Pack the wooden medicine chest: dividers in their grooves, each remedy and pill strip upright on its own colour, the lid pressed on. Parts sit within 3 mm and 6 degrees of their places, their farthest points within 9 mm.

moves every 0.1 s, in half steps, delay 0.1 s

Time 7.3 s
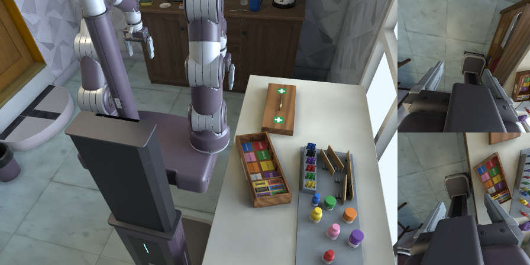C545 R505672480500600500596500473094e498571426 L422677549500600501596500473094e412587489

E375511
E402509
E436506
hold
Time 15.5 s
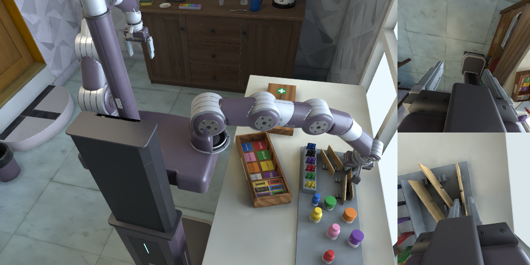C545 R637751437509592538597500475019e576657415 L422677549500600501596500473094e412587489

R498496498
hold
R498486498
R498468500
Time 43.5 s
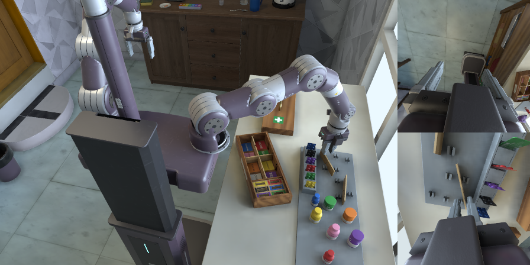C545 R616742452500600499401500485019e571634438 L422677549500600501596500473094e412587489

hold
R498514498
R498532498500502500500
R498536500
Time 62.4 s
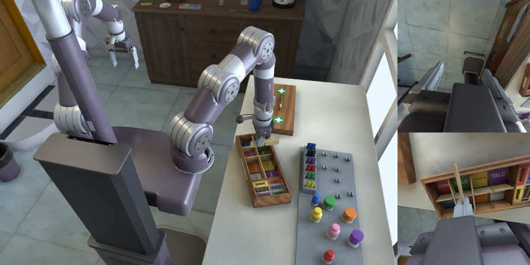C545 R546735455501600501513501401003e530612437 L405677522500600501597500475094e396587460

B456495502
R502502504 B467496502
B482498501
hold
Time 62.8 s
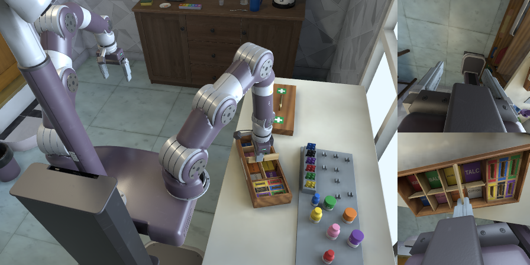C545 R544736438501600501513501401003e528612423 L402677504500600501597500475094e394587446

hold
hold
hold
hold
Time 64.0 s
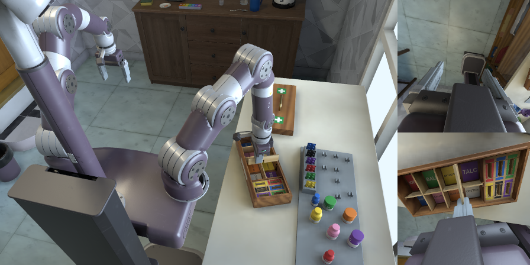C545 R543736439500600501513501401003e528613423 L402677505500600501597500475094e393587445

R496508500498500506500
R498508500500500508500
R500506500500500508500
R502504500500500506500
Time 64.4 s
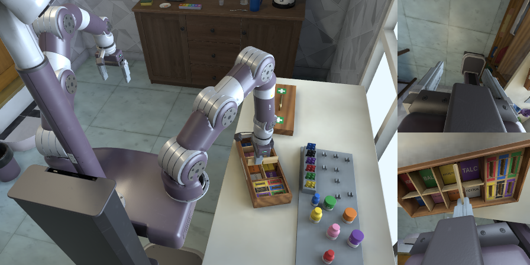C545 R543738439495600500513500401003e530616423 L402677505500600501597500475094e393587445

R504504498
R504506498
R502506498
R502506500500500498500
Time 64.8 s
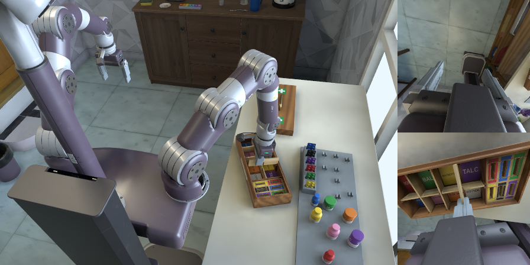C545 R544740439492600499513500401003e531617423 L402677505500600501597500475094e393587445

R502508500500500496500
R500508500500500494500
R500510500502500492500
R500510498502500494500
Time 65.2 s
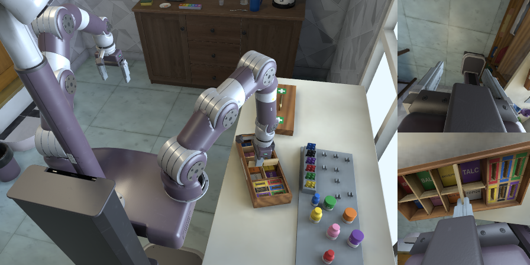C545 R544742439496600499513500401003e531619424 L402677505500600501597500475094e393587446

R498510498502500494500
R498512498500500494500
R498512498500500496500
R498512500
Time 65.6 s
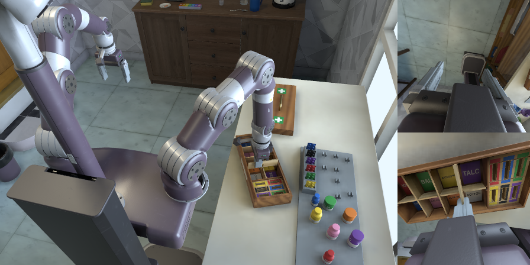C545 R544744439501600500513500401003e530620425 L402677505500600501597500475094e394587446

R498514498
R498514498
R498512500500500500500
R498512500
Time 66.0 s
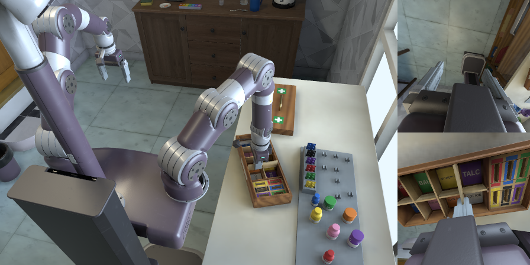C545 R544746439501600500513500401003e530622426 L402677505500600501597500475094e394587446

R498512498
R498512498
R498512500
R498514500
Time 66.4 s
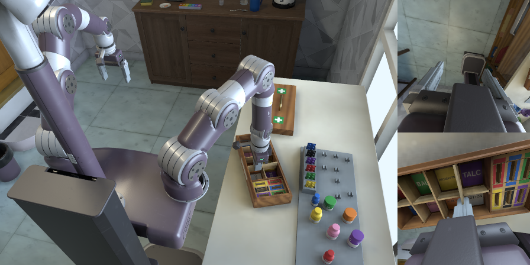C545 R544749439501600500513500401003e531624427 L402677505500600501597500475094e394587446

R498514500
R498512498
R498512498
R498512498
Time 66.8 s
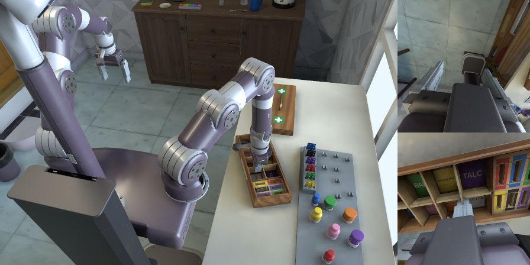C545 R544751439501600500513500401003e532627427 L402677505500600501597500475094e393587446

R498512500
R498508500
R500498498500500500500
hold
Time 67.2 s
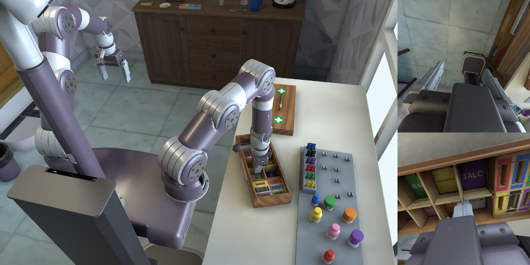C545 R544752439501600500513500401003e532627427 L402677505500600501597500475094e393587446

hold
R498498500
hold
R498498500500500500540
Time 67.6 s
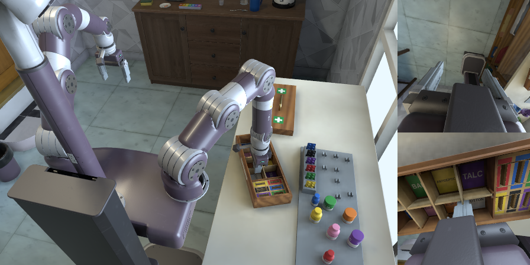C545 R544752439501600500513500401003e532627427 L402677505500600501597500475094e393587445

R498498500500500500540
R498498500500500500540
R498498498500500500526
hold
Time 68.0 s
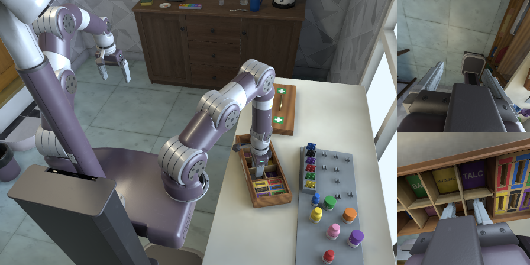C545 R544752439501600500513499401057e532627428 L402677505500600501597500475094e393587445

hold
hold
R500488498
R500470498
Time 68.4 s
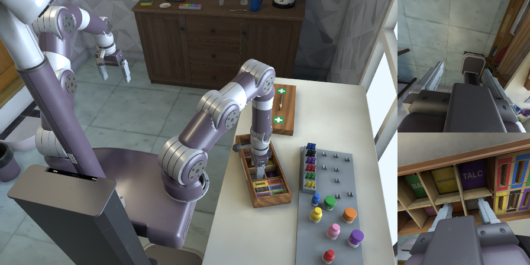C545 R544752439501600500513499401061e532626427 L402677505500600501597500475094e393587445

R502454498
R504444494
R522440482
R544440469
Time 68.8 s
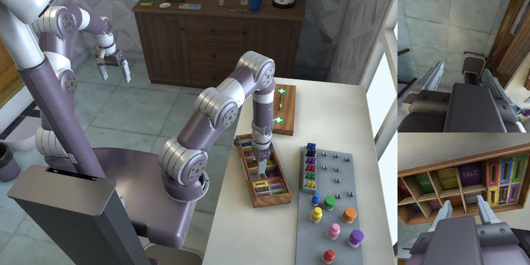C545 R546740437501600500513500401061e530616423 L402677505500600501597500475094e393587445

R563450455
R575464447500502502500
R581478445
R583488445500502500500
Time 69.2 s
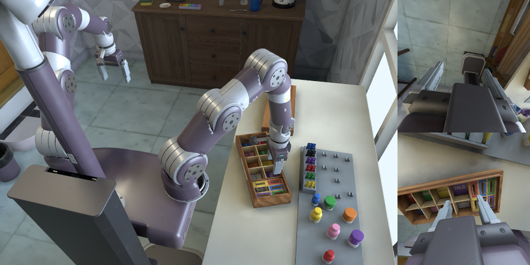C545 R562732427500600500513500401061e537611411 L402677505500600501597500475094e393587445

R583494443
R583498441
R583500441
R585500443500502498500
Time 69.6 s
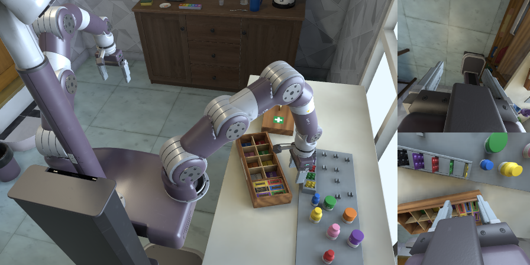C545 R580731414500600500512500401061e545615400 L402677505500600501597500475094e393587446

R585504443
R585508441
R577512447
R567518453
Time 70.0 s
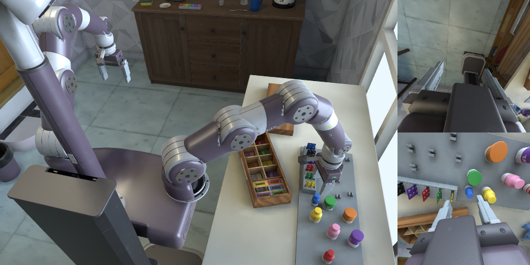C545 R597732404500600501511501401061e551622393 L402677505500600501597500475094e393587446

R548524465
R526528480500502498500
R510524490
R502514496
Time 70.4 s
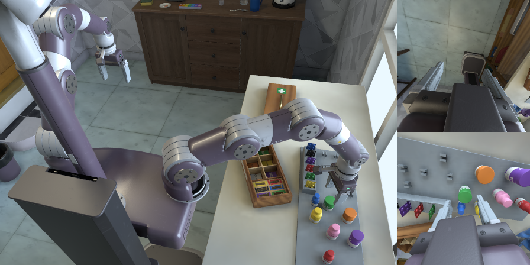C545 R606738397500600501510501401061e556633388 L402677505500600501597500475094e393587446

hold
hold
R496500500
R494512498
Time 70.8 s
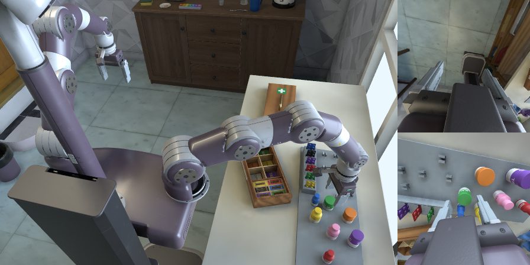C545 R606739397500600500510500401061e556634388 L402677505500600501597500475094e393587446

R490522496
R492524496
R496520498
R498518498
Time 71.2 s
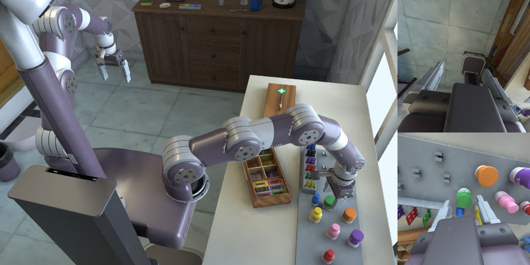C545 R605745397500600500510500401061e557638388 L402677505500600501597500475094e393587446

R498514498
hold
R498500500
hold
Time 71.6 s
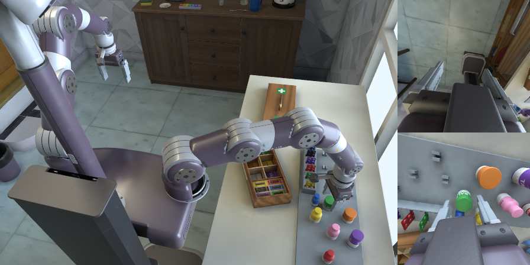C545 R605747397500600500510500401061e557640388 L402677505500600501597500475094e393587446

hold
R498498498500500500460
R498498498500500500460
R498496498500500500460
R498496498500500500490
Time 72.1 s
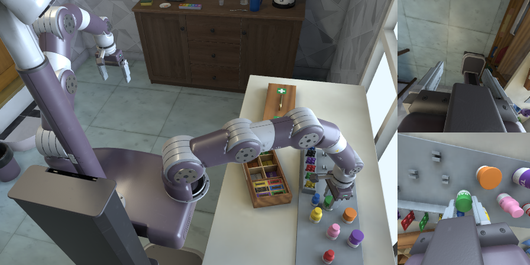C545 R605747397500600500510500401037e557640388 L402677505500600501597500475094e393587446

R498494498500500500490
R498478500500500500490
R498456500
R494440502
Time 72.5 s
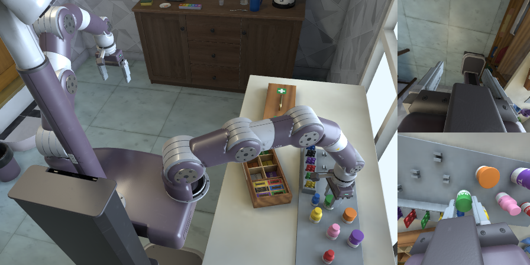C545 R605742397500600500510500401037e556636388 L402677505500600501597500475094e393587446

R488430508
R472430532
R453436557500498500500
R439452573
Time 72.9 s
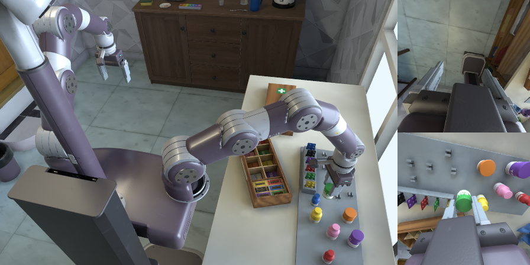C545 R600728404501600500511500401037e551622392 L402677505500600501597500475094e393587446

R433468581
R431482585
R429492585
R429496587502498502500
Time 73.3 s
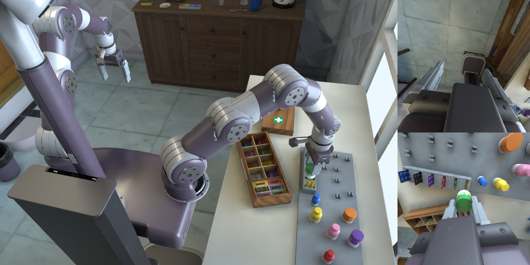C545 R585724422501600500511500401037e543614403 L402677505500600501597500475094e394587446

R429498587
R429500587500498500500
R429500587
R429502587
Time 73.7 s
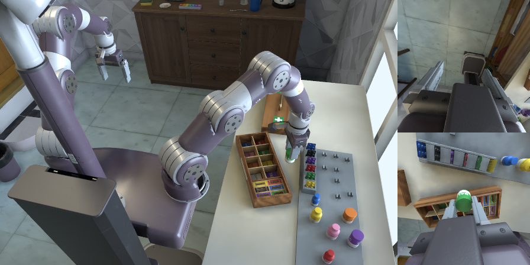C545 R570724442501600500512500401037e535612416 L402677505500600501597500475094e394587445

R429506585
R435514579502498500500
R443520569
R461526546
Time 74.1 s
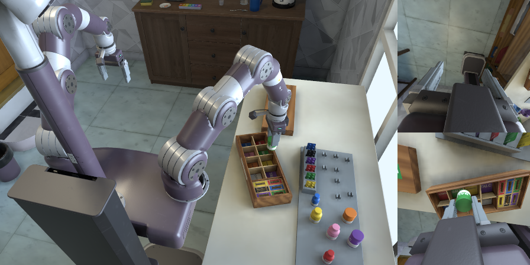C545 R557727459501600500513500401037e527615426 L402677505500600501597500475094e393587445

R478530524
R490522508
R498508502
R500500500
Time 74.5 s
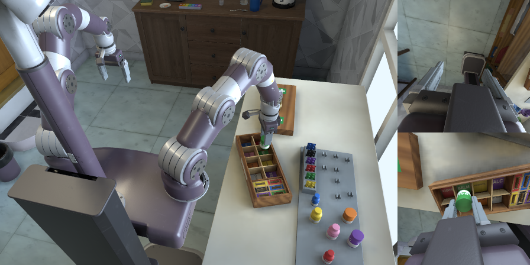C545 R554732463501600501513500401037e526619429 L402677505500600501597500475094e393587445

R498498498
hold
R498498498
R498500498
R500514498502500500500
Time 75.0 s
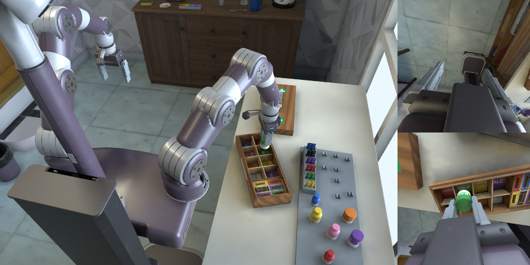C545 R554732463501600501513501401037e526619430 L402677505500600501597500475094e393587445

R500528498
R500538498
R500542498
R498538496
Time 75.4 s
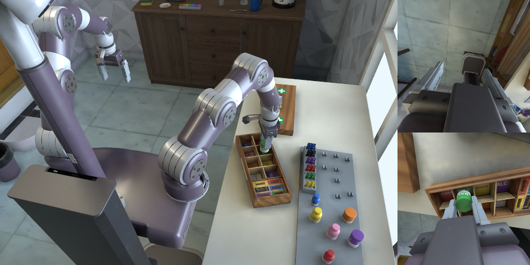C545 R554740463501600501513501401037e528626431 L402677505500600501597500475094e393587445

R498528498
R498520498
R498514498
hold
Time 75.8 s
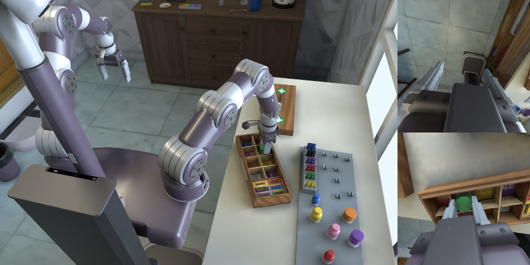C545 R554746462501600501513501401037e529630432 L402677505500600501597500475094e393587445

R498500498
hold
hold
R500498498500500500514
hold
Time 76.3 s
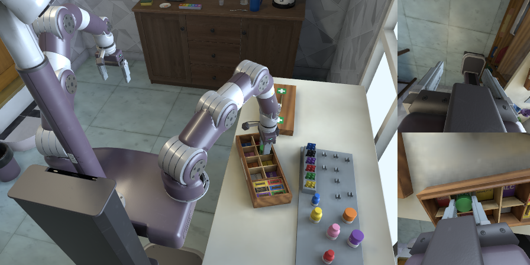C545 R554746462501600501513501401037e529631432 L402677505500600501597500475094e393587445

hold
hold
R498494500
R498476498
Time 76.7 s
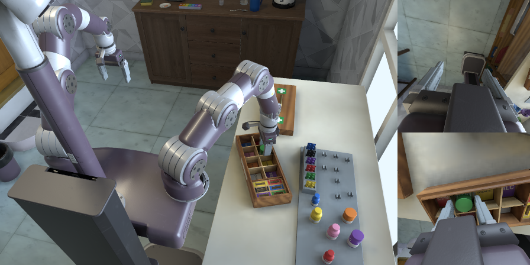C545 R554746462501600501513501401051e529631432 L402677505500600501597500475094e393587445

R502458494
R518444476
R533442454
R549452437500500498500
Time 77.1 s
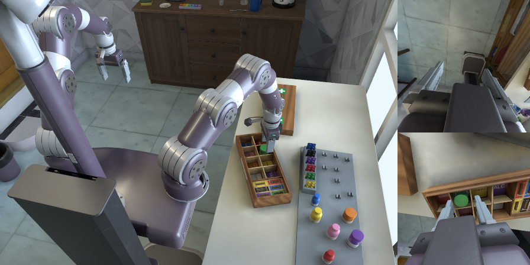C545 R558735457501600502513502401051e530621427 L402677505500600501597500475094e393587445

R561468425500502496500
R567480417500502496500
R569488415
R569494415498500496500
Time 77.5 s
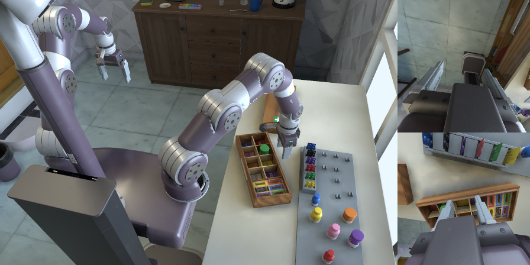C545 R573730440503600502512502401051e537617415 L402677505500600501597500475094e393587445

R567498415498500494500
R567498415
R567498415500502496500
R569500415500502494500
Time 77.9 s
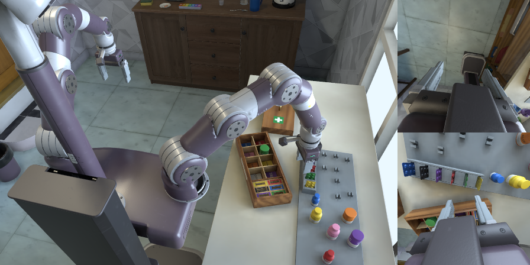C545 R588730422506600502512501401051e545618403 L402677505500600501597500475094e393587445

R569500417
R567500415498502496500
R567500415500502494500
R569502415
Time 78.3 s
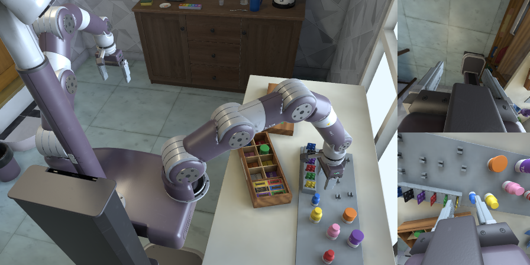C545 R603730403509600502511501401051e551623391 L402677505500600501597500475094e393587446

R567506417498500494500
R561514423
R553520435500502496500
R535526456500502496500
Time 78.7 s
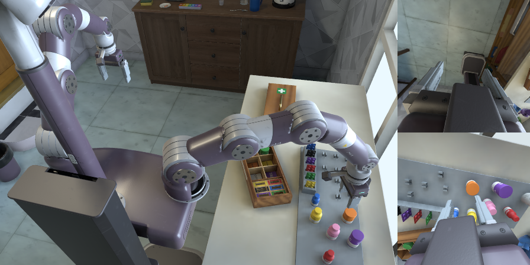C545 R617733387511599502510501401051e556633381 L402677505500600501597500475094e393587446

R518528476
R506520490
R500508498
R498502500
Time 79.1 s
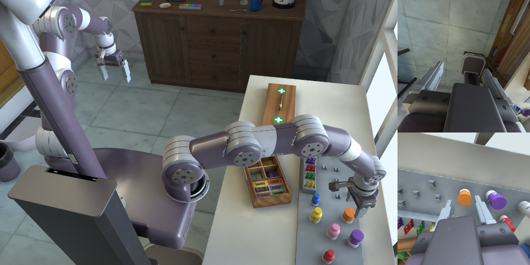C545 R620738384512599502510500401051e558638379 L402677505500600501597500475094e393587446

hold
hold
hold
R496512498
R494526496
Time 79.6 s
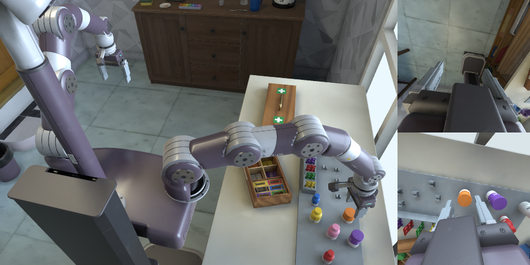C545 R620738384512599502510500401051e558639379 L402677505500600501597500475094e393587446

R494530496
R496526498
R498520500
R498514500
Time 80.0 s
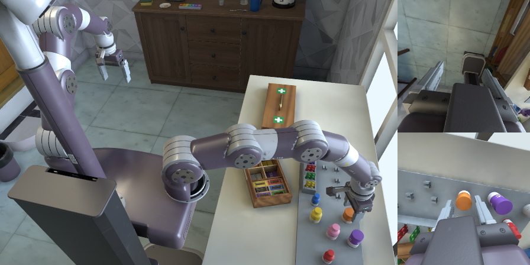C545 R619745383512599502510500401051e558645379 L402677505500600501597500475094e393587446

R498506498
R498500498
hold
hold
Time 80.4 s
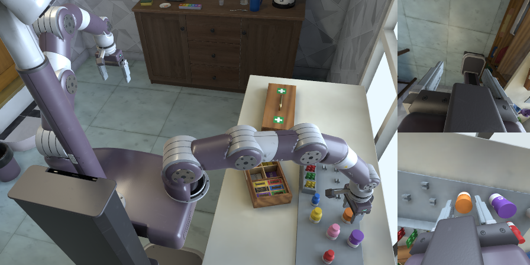C545 R619747384512599502510500401051e558646379 L402677505500600501597500475094e393587446

hold
hold
hold
R496496498
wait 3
R498498500500500500460
R498498500500500500460
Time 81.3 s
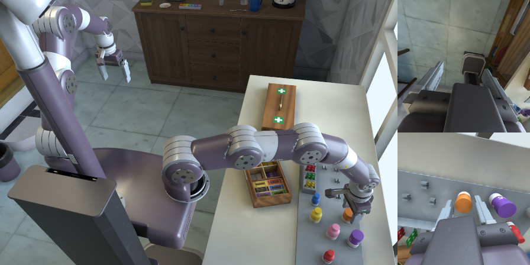C545 R619747383512599501510500401051e558645379 L402677505500600501597500475094e393587446

R498498498500500500460
hold
hold
R496498500500500500490
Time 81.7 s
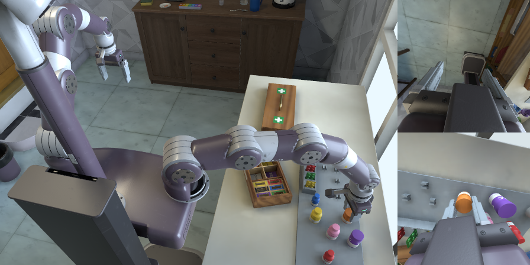C545 R619747383512599501510500401037e558646379 L402677505500600501597500475094e393587446

R496486500500500500490
R496466500500500500490
R486444508500502498500
R468430522500506500500
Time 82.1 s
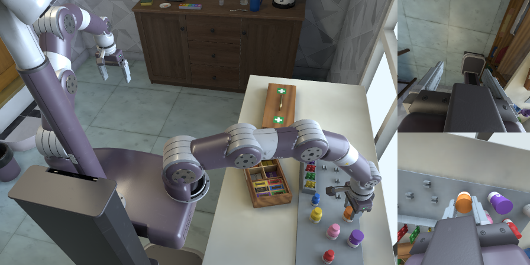C545 R618741384513599501510500400037e557638380 L402677505500600501597500475094e393587446

R450430537500508502500
R431442551500512502500
R419458559500514500500
R415472563500514502500
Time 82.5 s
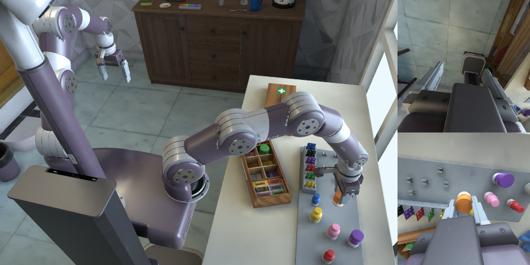C545 R604728395513599500501500400037e551620387 L402677505500600501597500475094e393587446

R413482565502514502500
R413488567502516502500
R411492567500516502500
R411492567500516502500
